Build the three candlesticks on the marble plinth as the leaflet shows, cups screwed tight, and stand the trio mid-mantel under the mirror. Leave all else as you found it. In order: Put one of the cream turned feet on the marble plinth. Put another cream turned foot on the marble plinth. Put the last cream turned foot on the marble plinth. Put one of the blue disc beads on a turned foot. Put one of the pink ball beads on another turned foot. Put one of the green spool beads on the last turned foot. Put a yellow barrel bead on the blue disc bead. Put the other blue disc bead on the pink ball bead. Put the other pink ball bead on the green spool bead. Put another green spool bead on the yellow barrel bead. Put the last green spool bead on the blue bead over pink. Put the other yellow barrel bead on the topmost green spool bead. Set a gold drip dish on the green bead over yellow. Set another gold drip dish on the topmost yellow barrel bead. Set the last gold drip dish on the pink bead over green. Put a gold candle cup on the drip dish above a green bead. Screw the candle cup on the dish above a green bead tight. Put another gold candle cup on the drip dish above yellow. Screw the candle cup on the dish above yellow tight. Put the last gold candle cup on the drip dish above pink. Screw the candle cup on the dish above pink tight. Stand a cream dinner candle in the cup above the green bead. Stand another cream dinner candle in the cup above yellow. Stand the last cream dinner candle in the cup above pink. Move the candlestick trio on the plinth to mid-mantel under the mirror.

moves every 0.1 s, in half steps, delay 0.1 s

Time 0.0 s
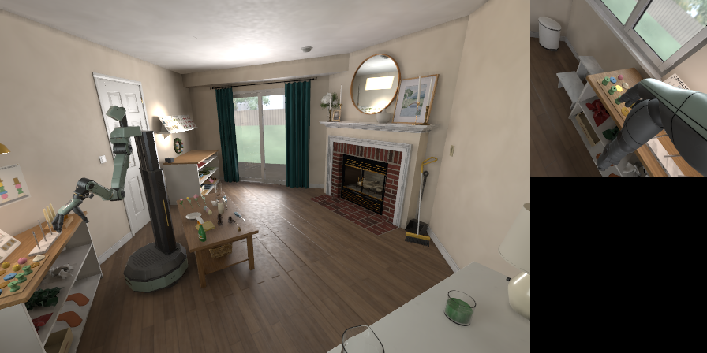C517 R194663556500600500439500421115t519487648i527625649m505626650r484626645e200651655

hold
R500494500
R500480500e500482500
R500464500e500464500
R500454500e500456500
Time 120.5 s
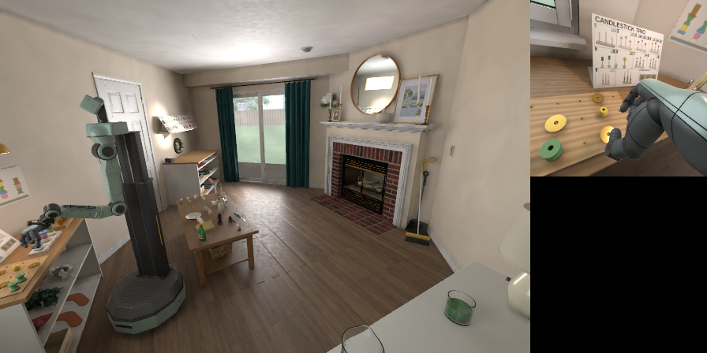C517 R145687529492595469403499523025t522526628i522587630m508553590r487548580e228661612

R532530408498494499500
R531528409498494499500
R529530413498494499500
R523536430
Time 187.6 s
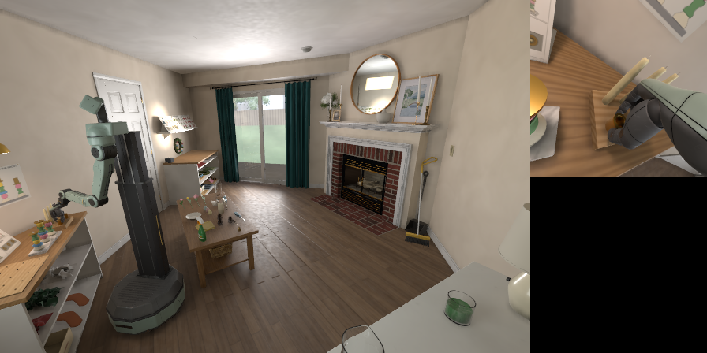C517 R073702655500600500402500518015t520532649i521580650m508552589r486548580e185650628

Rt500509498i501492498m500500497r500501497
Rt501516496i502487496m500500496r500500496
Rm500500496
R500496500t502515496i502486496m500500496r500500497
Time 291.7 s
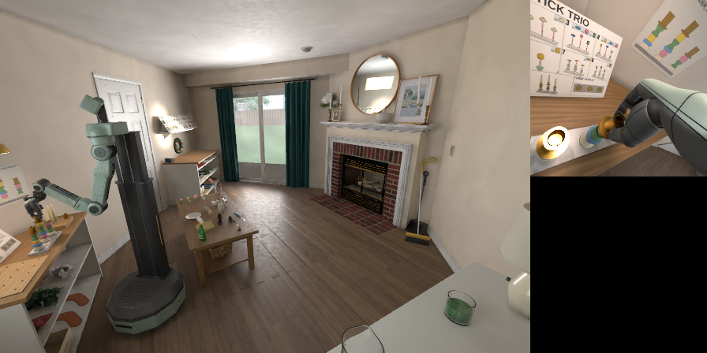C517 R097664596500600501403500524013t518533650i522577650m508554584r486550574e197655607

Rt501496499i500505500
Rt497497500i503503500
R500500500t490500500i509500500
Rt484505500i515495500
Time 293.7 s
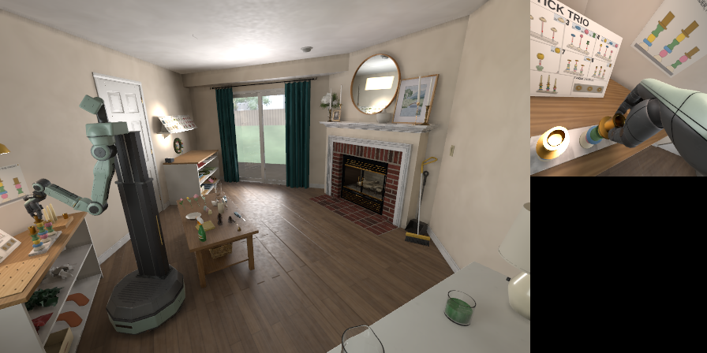C517 R097664596500600501403500524013t519533650i521577650m508554584r486550574e197655607

Rt499496499i501505500
Rt493498500i506502500
Rt486503500i513497500
Rt483508500i516492500
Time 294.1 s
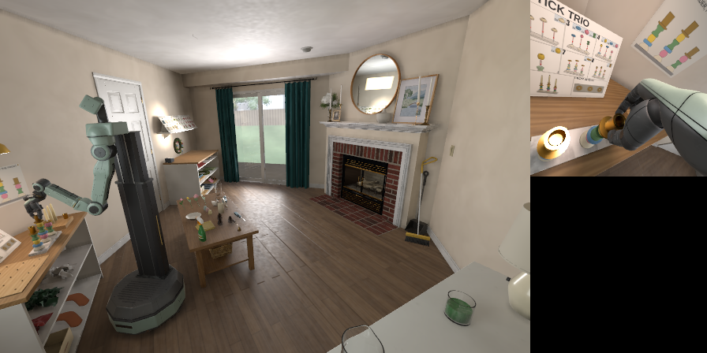C517 R097664596500600501403500524020t517529649i523583650m508554584r486550574e197655607

Rt487510500i512491500
Rt497511500i503490499
Rt507514499i495487497
Rt513515498i492485495
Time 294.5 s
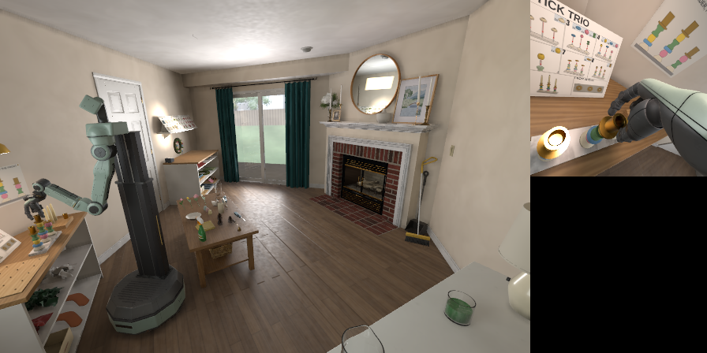C517 R097664596500600501403500524005t500539649i539572650m508554584r486550574e197655607

R500500500t514509500i493489497
Rt514509499i493489496
Rt514509499i493489496
Rt514511498i493489495
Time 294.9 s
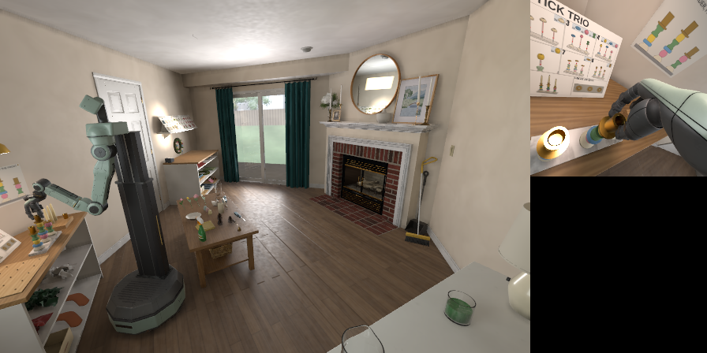C517 R098664596500600501403500524004t505540650i536572651m508554584r486550574e197655607

Rt515512497i493488495
Rt515513496i493488495
Rt514514495i493487495
Rt513516495i494485495
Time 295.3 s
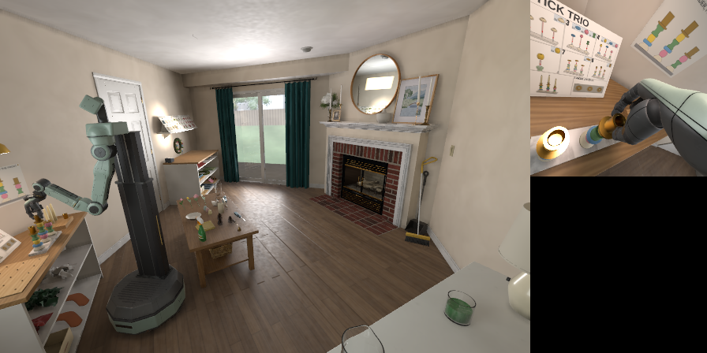C517 R097664596500600501403500524010t511536650i529576651m508554584r486550574e197655607

Rt511517495i496485495
Rt504500500i497501500
Rt501497500i499504500
Rt500496499i500505499
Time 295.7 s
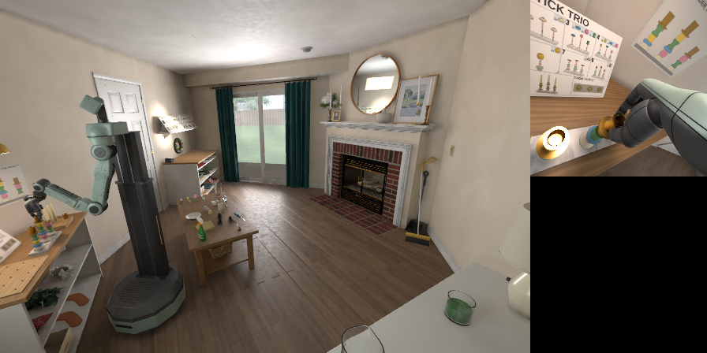C517 R097664596500600501403500524014t519533650i521578650m508554584r486550574e198655607

Rt496498499i504503499
Rt489501500i511499500
Rt484506500i516494500
Rt485509500i515491500
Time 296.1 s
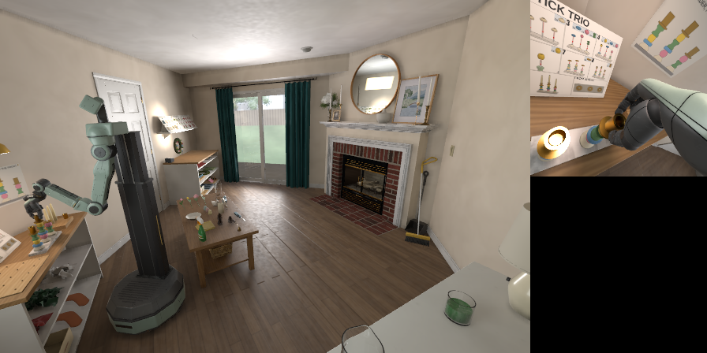C517 R097664596500600501403500524019t514530649i526582650m508554584r486550574e197655607

Rt493510500i507491500
Rt504512500i498489499
Rt511515498i492485496
Rt513515498i492486495
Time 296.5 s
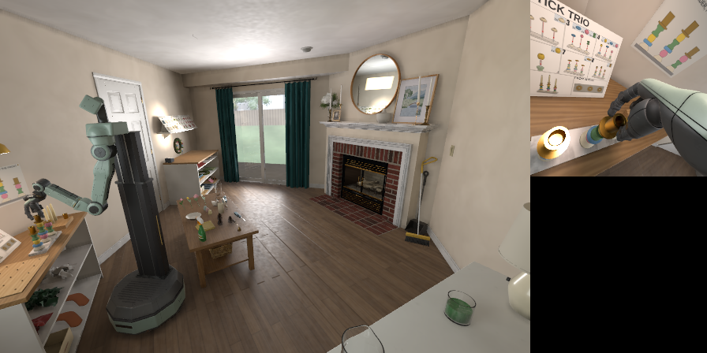C517 R098664596500600501403500524003t501540649i539571650m508554584r486550574e197655607

Rt514509499i493489496
hold
Rt515510498i493489495
Rt514511497i492489495
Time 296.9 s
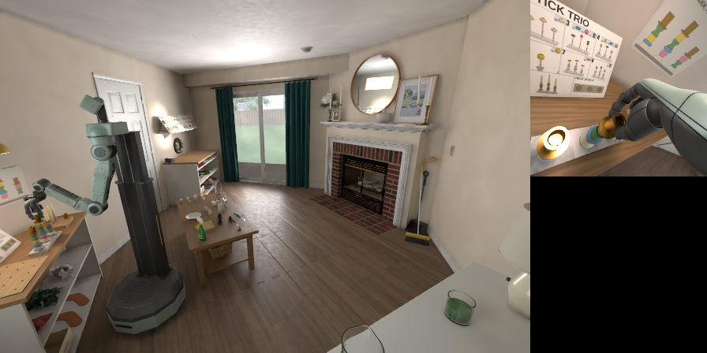C517 R097664596500600501403500524004t505539649i536571650m508554584r486550574e198655607

Rt515512496i492488494
Rt515514496i493487495
Rt514515495i494486495
Rt513517495i495485495
